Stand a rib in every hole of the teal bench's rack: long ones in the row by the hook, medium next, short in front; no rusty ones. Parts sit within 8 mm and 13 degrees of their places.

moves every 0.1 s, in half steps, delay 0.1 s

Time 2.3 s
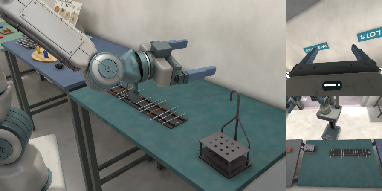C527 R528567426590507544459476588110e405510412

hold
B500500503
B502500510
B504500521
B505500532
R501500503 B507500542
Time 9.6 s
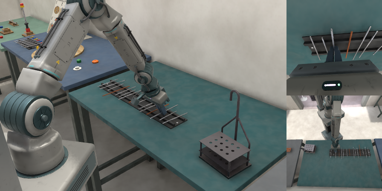C527 R509674544530592524437500578003e451546504

R492464493
R497488497
hold
hold
R506490489497492497500
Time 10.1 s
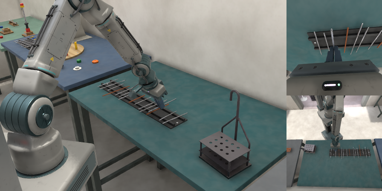C527 R508667543530592524437500578003e444542503

R514480477494480492500
R524470457492466487500
R532462441489454482500
R536458428486446479500
R539458420483442474500
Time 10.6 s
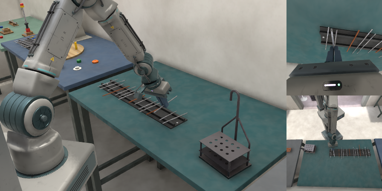C527 R512661535533591526421511560003e451535492

R539460420480440470500
R539464420478440470500
R539468420477442467500
R538470422476444465500
R538472424473446462500
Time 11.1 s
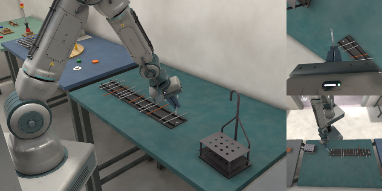C527 R523650513542586530410542506003e461527464

R537474426471450461500
R538478428469452460500e495490463
R538478430468452458500
R537480432464454457500
R535482431462456456500
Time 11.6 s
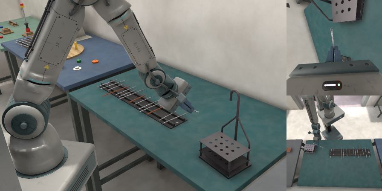C527 R533643493557575532441565452003e461524450

R536482436461458458500
R538484437459462457500
R539486439458464455500
R538488441456464454500
R540490442455466456500
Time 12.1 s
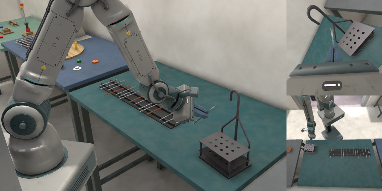C527 R543639476573560532494553415003e463525447

R541492444455468456500
R538496454458474461500
R535500463463480465500
R529502476473486474500
R521504486482492484500
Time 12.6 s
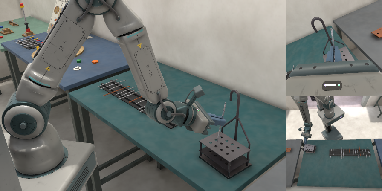C527 R554637462584542534533511406003e471531447

R510500495490496491500
R503500499
hold
hold
R512500502500500500508
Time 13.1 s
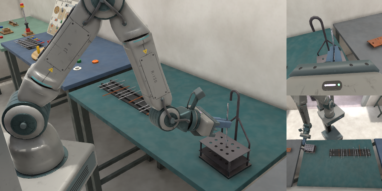C527 R557638461586538534537500407003e475533448

R526500504
R536502505
R538504506
R530506504
R522506503
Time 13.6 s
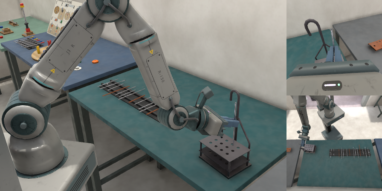C527 R564638462586538534537500407003e477536448

R512506502
R506510500
R502514501
R500520500
R500532500
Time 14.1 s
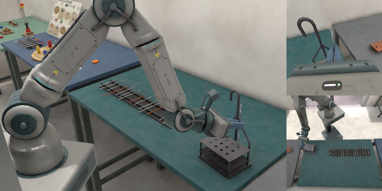C527 R567641462586538534537500407003e480539449

R500544500
R500552500
R500552500
R498542499
R498530499
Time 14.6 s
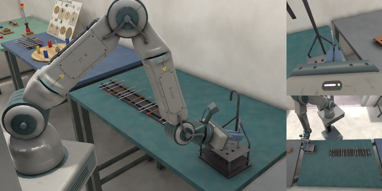C527 R567653462586538534537500407003e488547450

R500516500
R500508500
hold
R500500500
hold
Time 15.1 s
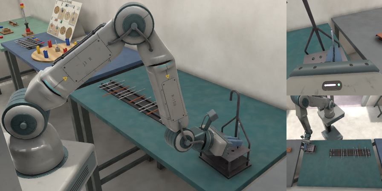C527 R567657462586538534537500407003e490551450

hold
R500500500500500500510
hold
hold
hold
R492496498
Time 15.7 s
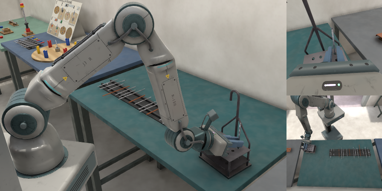C527 R567657462586538534537500407013e490551450

R478490491
R462486494493496502500
R449482507482486503500
R442484529468474500500
R439488552454464500500
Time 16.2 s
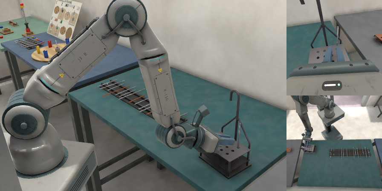C527 R558654462583542536543492410013e486546451

R440494569448458500500
R442496576446454499500
R445498577446454497500
R447498577447454495500
R447500579447452493500
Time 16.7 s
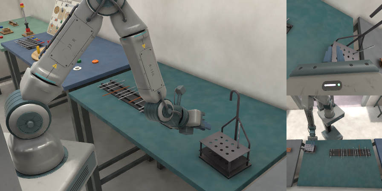C527 R542652481568561542573454449013e473536464

R449502578448452491500
R451502579450450492500
R451502579451450490500
R452504577453450489500
R451506579453448489500
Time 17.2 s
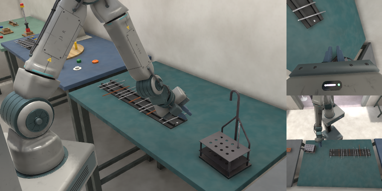C527 R528653502554575538577438513013e458531478

R454506577456446488500
R454508576458446488500
R457510574458444488500
R457512574459442489500
R457512574461442489500
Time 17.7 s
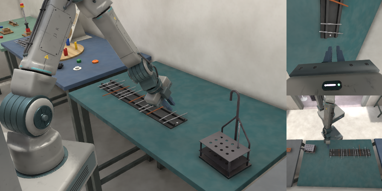C527 R516655523545584530547449572013e445531491

R457512572464440488500
R457514572466438489500
R458518570468438489500
R461520569470438490500
R459524569470436490500
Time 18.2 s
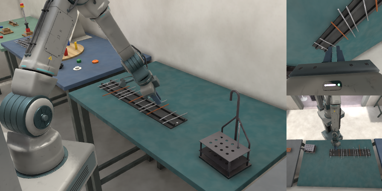C527 R504660543538589526491476597013e444534494

R462524563473440491500
R467526555477448493500
R474522542483458494500
R481518527489470496500
R489510515494482498500
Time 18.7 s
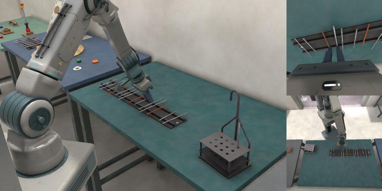C527 R495666557533592523445499584013e455541495

hold
hold
hold
hold
R509518505
R517536512
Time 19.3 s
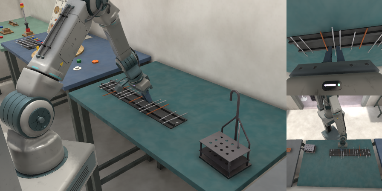C527 R494667559532592523441500581013e457542496

R520542515
R515538511
R506526506
R503516503
R501508503500498500500
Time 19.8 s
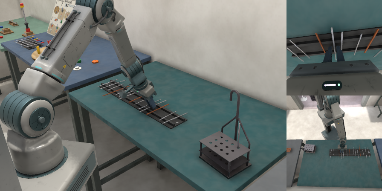C527 R498676561532592523441500581013e459550502

R500504500
hold
hold
R500500500500500500487
hold
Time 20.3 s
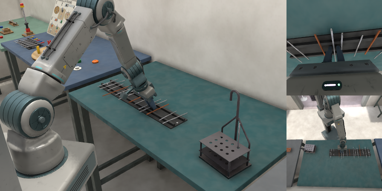C527 R498677562532592523440500580013e459551502

hold
hold
R500498500
R501486498
R499472497
R493454496
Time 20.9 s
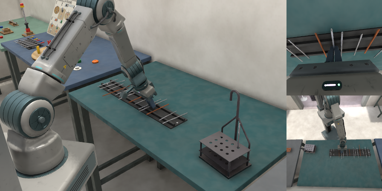C527 R498675561532592523440500580003e460550501

R490446492
R492462493
hold
hold
hold
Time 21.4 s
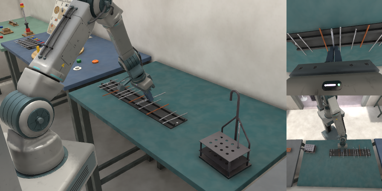C527 R496667560532592523440500580003e459543495

R508492490506510502500
R515482480511522506500
R523472461518534508500
R530468447526544511500
R536464436531552514500
